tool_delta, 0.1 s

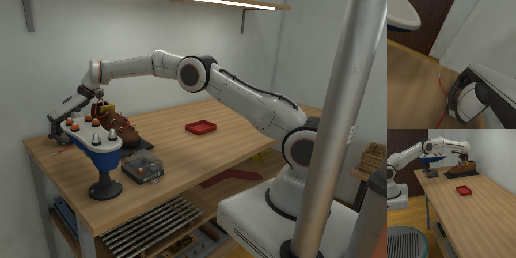R -446 442 897, 1 100 1, -91 1 -41, 0, tips 25 58 156, 27 75 157, 9 64 89, -14 61 80, -31 59 72. Base. Camera 445, 2 37 93, 100 -4 0

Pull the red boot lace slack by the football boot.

R500501500500500500501t500506497i501494497m500500500r499500500l501500501 B500500500
